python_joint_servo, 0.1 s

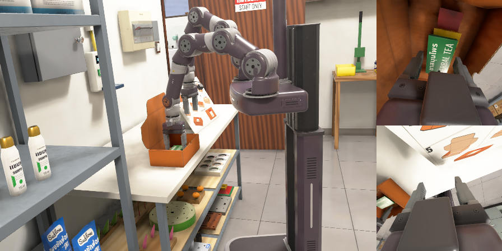R joints 35 37 13 116 -1 14 1, 338 -382 924, -1 0 -100, -57 -82 0, 71. L joints -35 55 24 77 -1 23 -71, 416 -59 824, 0 0 -100, -95 30 0, 73. Torso joints 776. Base. Camera 290 1440 1339, 4 -96 -27, -100 -1 -9
right.servo_j([0.604, 0.641, 0.227, 2.029, -0.010, 0.250, 0.009])
right.gripper.move(0.071)
left.servo_j([-0.612, 0.968, 0.420, 1.351, -0.016, 0.400, -1.248])
left.gripper.move(0.073)
torso.move(0.776)
base.move(0.000, 0.000, 0.000)

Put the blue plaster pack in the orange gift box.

right.servo_j([0.591, 0.629, 0.226, 2.036, -0.015, 0.250, 0.010])
left.servo_j([-0.611, 0.949, 0.421, 1.363, -0.015, 0.405, -1.249])
